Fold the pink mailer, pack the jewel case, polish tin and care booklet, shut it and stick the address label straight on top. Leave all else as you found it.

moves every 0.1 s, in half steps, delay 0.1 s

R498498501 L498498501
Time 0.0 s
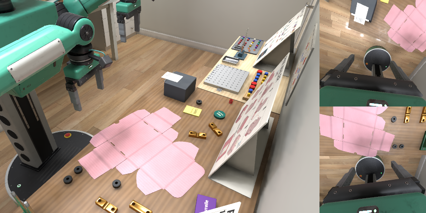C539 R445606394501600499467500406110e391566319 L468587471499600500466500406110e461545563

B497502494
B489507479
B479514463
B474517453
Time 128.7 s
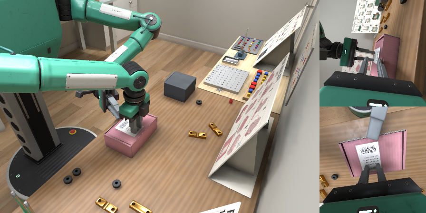C539 R480640395500600500547500588022e402558351 L462635409558514420486599508028e484593518

R493490503 L542462595516514539500e493402659
R486478509e498500496 L542460595515514540516e475400663
R473478513e490484494 L539458594515514540500e456402652
R465492515 L533458586513514536500e444412636
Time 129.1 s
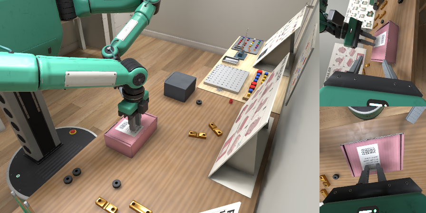C539 R478637397500600500547500588022e402557350 L472627430543538418461590520060e482573549

R472510511 L519472553507510523500e461442579
R487524504 L506490517e486478522
R497520499 Le500496500
R497504499
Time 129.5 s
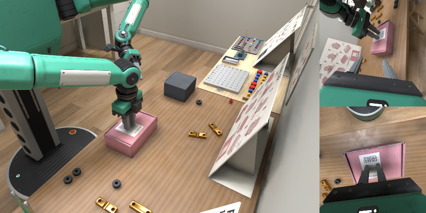C539 R473640399500600500547500588022e400556349 L475623439532546417450582527060e474561568

R491488504
R482476509
R471478514
R464492517
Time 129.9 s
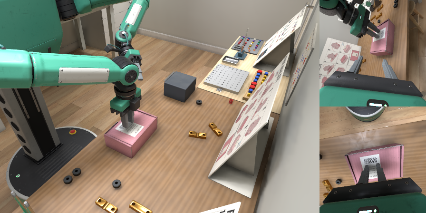C539 R471637400500600500547500588022e399554348 L475623439532546417450582527060e474561568

R475512512
R487526504
R494520501
hold
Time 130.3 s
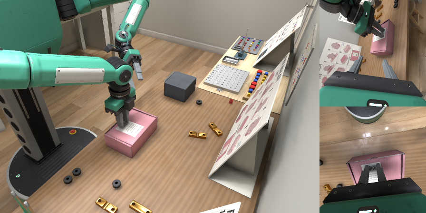C539 R467640402500600500547500588022e398554347 L475623439532546418450582527060e474561568

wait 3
L496496497
hold
L497498499
hold
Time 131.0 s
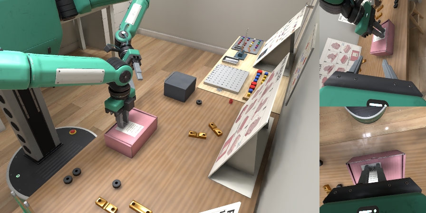C539 R467640402500600500547500588022e398554347 L475623439532546418450582527060e474561568

hold
R491454486500500500506
R483408470500500500527
R468404442
R454426418502500499522
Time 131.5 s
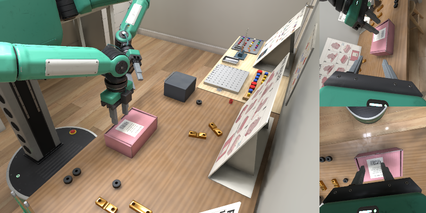C539 R463626396500600500547500588049e391547342 L475623439532546417450582527060e474561568

R448438405
R450444411500500500500e425476454
R468464447
hold
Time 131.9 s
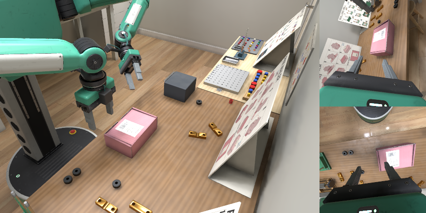C539 R454615378501600501547499588070e375542331 L475623439532547418450582527060e474561568

R498498501
hold
hold
hold
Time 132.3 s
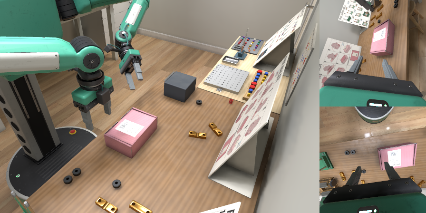C539 R454615378500600500547500588070e375542331 L475623439532547418450582527060e474561568

hold
hold
hold
hold
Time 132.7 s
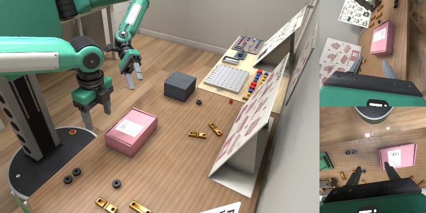C539 R454615378500600500547500588070e375542331 L475623439532546418450582527060e474561568

hold
hold
hold
hold
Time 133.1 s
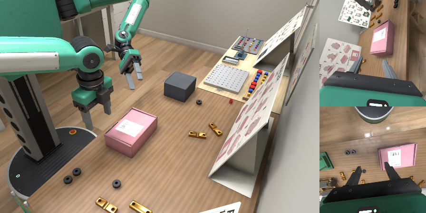C539 R454615378500600500547500588070e375542331 L475623439532546418450582527060e474561568

done
